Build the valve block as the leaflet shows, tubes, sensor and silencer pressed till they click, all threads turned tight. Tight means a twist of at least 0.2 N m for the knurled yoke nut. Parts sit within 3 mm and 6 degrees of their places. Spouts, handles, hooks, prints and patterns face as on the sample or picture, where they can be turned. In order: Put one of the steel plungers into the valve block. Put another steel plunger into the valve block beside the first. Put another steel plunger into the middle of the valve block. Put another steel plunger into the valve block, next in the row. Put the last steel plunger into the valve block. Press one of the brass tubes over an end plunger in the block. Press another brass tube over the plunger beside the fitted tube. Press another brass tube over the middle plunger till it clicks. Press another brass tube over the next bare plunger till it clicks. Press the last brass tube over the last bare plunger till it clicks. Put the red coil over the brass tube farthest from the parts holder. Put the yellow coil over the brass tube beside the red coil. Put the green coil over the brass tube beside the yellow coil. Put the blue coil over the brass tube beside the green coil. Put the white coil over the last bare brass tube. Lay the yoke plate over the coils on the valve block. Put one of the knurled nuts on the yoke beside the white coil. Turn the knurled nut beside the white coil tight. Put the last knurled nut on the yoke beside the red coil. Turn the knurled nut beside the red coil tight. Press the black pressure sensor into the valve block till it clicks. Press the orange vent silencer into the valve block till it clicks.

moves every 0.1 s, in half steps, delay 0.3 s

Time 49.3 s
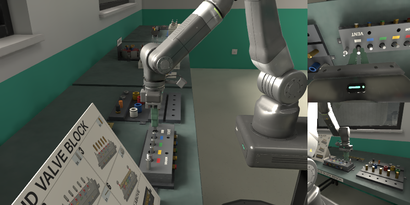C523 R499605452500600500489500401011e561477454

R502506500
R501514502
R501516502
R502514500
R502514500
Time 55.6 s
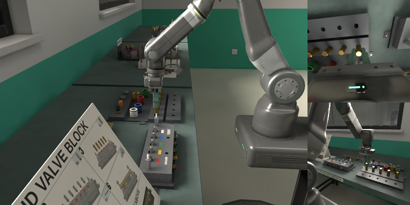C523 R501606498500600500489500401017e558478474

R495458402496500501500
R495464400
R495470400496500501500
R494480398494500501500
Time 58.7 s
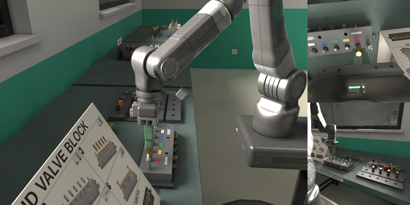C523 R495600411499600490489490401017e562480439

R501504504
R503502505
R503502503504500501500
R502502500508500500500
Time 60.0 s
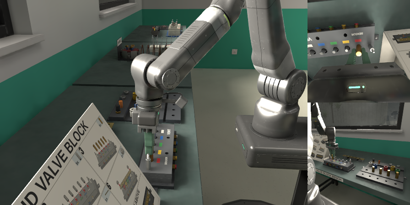C523 R495604411499600496489496401017e560482436

R501526502
R501528502
hold
hold
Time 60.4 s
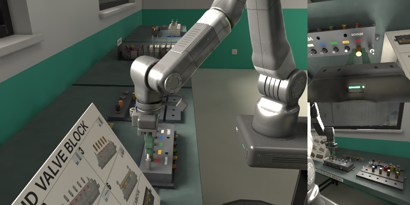C523 R495605411499600500489500401017e559483434

R501512502
R501504502
R501498502
R501494502
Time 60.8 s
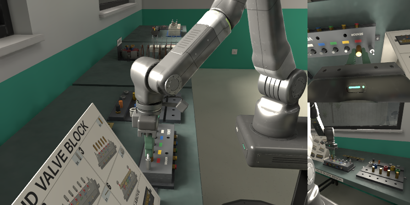C523 R495605410499600500489500401017e559483434

hold
hold
hold
R501494502500500498514
hold
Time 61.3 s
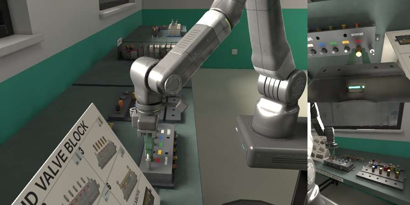C523 R495605410499600500489500401017e559483434

hold
hold
hold
hold
hold
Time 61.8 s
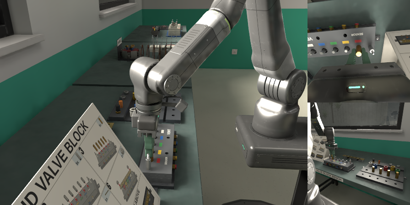C523 R495605410500600500489500401021e559483434

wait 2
R504486501
R504470501
R501448502
R502432511
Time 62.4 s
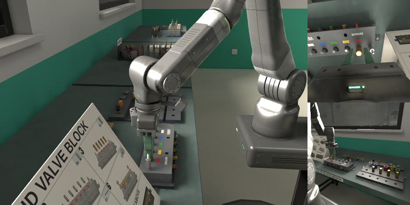C523 R495605411500600500489500401031e559483434

R505444547
R509468582
R509490601
R508504603
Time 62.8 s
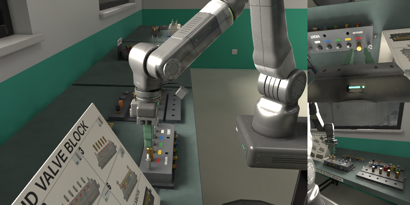C523 R495594411500600500489500401031e564479438

R508510603
R510510603
R510510605
R510510603
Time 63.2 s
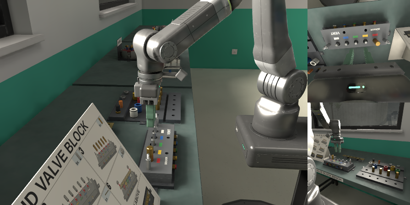C523 R496591431500600500489500401031e568475448

R508510603
R508512603
R508512603
R509512601
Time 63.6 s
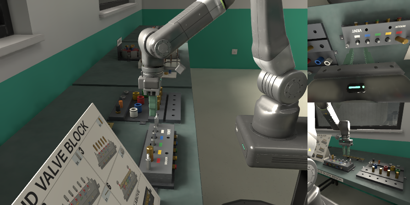C523 R498593451500600500489500401031e568474457

R509514601
R508516603
R508516603
R509514599
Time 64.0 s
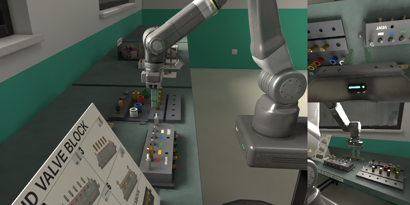C523 R500596477500600499489499401031e566474465

R509516591
R508518578
R506518553
R503516530
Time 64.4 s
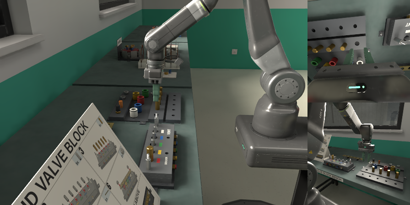C523 R501600500500600499489499401031e562476474

R502508511
hold
hold
hold
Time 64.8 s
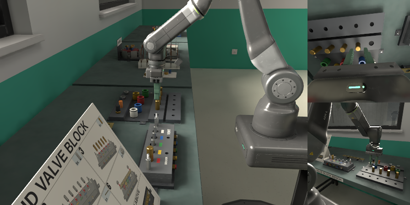C523 R502604512500600500489500401031e558478481

hold
hold
hold
R503498497
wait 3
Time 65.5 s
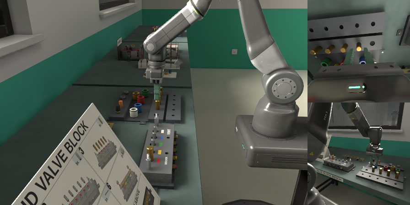C523 R502605513500600500489500401031e558479481

R500506500
R500516500
R502526499
R502530499
R502526500
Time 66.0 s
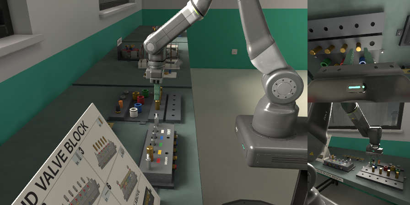C523 R502605512500600500489500401031e558479481

R502518500500500502469
R502510499
hold
hold
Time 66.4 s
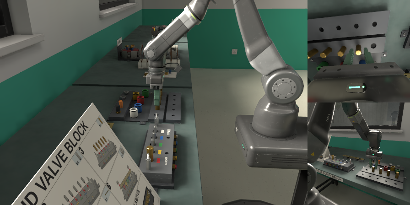C523 R502611512500600500489500401031e553481482

hold
hold
hold
hold
hold
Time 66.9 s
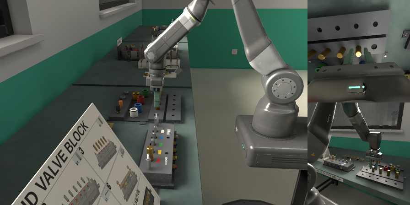C523 R502613512500600500489500401031e553482482

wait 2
R502488500
R502470499
R501444496
R501424488
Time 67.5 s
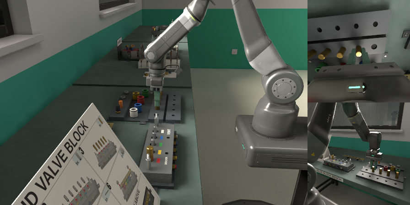C523 R502613512500600500489500401017e553482482

R498430456
R496446421498500500500
R495462400496500499500
R494470396496500501500
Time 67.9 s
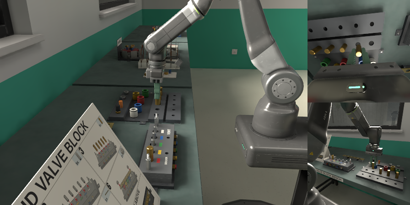C523 R502604512500600500489500401017e560477480

R494476396496500501500
R494476396496500501500
R495478394496500501500
R495480394494500501500
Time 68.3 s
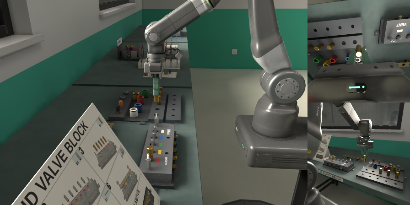C523 R501592491500600498489498401017e568473471

R495488394
R495496394496500499500
R495504394496500501500
R493508393494500501500
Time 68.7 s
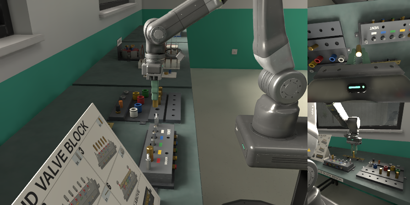C523 R500588468499600496489495401017e573471463

R493512393
R494516398496500501500
R495522408496500501500
R496530423496500501500
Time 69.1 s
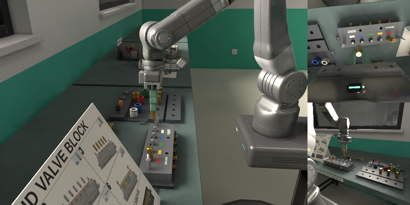C523 R498588447499600494489494401017e572472455

R497532454
R499526485
R502514500
R501504502
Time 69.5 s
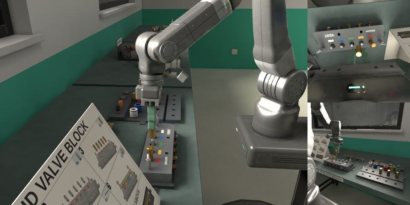C523 R497593423499600491489491401017e567476446

hold
hold
hold
hold
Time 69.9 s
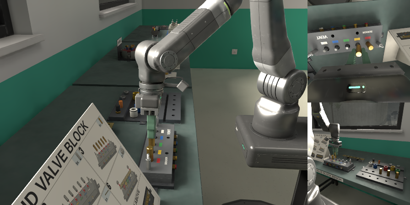C523 R496597421499600490489490401017e565477444

R501498502
R501498504
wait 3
R502508500
R502518500
R502522500
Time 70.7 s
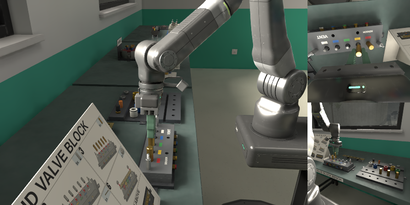C523 R496597422499600490489490401017e565477445

R502520500
R502514500
R501508502
R503504505
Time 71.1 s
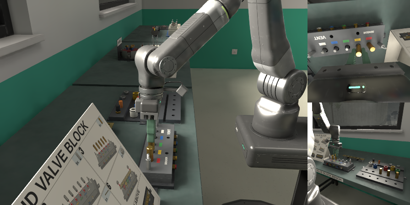C523 R496601421499600490489490401017e563478444

R503502505
R501502502504500499500
R500504500508500500500
hold
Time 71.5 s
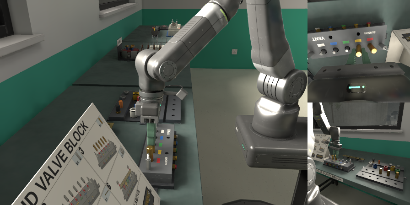C523 R496603422499600490489490401017e561479443

hold
hold
R502500500508500500500
R502504499513500499500
